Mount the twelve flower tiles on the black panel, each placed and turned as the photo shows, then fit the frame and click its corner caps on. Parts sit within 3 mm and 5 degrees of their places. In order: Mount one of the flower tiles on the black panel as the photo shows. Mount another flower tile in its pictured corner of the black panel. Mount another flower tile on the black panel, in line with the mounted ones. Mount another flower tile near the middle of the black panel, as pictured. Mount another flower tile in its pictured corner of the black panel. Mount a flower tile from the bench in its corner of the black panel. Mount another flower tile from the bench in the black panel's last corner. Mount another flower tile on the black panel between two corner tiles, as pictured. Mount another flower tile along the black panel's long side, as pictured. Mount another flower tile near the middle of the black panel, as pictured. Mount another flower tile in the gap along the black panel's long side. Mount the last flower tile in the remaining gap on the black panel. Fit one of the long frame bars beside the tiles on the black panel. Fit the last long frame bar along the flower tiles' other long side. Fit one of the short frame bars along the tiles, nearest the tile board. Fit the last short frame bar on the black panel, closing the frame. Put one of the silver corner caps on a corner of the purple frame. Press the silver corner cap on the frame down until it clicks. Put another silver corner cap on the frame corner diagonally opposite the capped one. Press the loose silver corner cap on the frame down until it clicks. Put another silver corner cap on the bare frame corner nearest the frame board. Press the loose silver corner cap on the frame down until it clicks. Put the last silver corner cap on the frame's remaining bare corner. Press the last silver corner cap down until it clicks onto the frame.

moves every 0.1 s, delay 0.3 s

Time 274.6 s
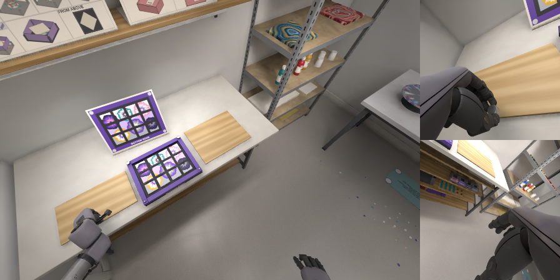C558 R576692228516599497503503600096t515488623i526605624m505606625r484606622l460602603e551627129 L376716284501600503581501441012t515465624i522437625m505440624r488457556l472460551e393640192

L556500525500516499500m500503499
L547501521499513499500
L532502514500509499500
L517503507500505500500
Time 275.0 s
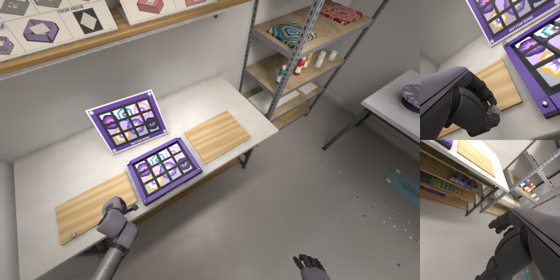C558 R576692228516599497503503600096t515488623i526605624m505606625r484606622l460602603e551627129 L402716295502600501564500423012t516466624i522437626m505440624r488457556l472460551e413649197

L506504502500502500500
L502504501t501489496
L499503500
hold
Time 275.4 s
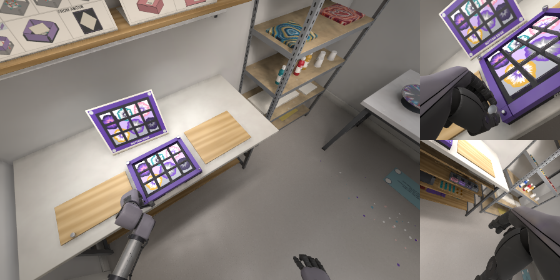C558 R576692228516599497503503600096t515488623i526605624m505606625r484606622l460602603e551627129 L414717300502600500554499416012t516466624i522437626m505440624r488457556l472460551e421652199

hold
hold
L501501500t501488496i499507497m500504498
L501503501501500502500
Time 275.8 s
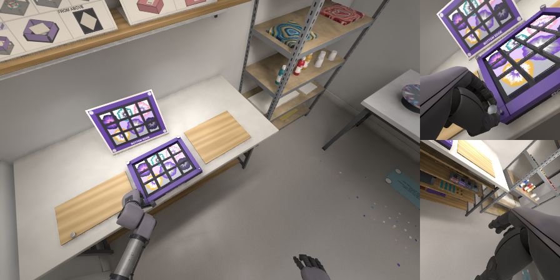C558 R576692229516599497503503600096t515488623i526605624m505606625r484606622l460602603e552627129 L414718300502600501554499416012t515466624i522437626m505440624r488457556l472460551e421652200

L502505503501500503500
L502505503501500503500
L502505503501500503500
L501505501501500503500
L501505500
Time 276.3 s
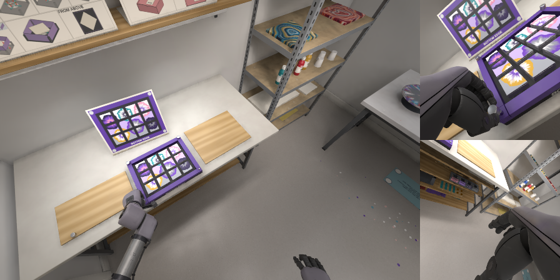C558 R576692228516599497503503600096t515488623i526605624m505606625r484606622l460602603e552627129 L414720301500600502554502416012t515465624i522437625m505440624r488457556l472460551e423652201

L500504500
L500505500
L500504500
L500503500
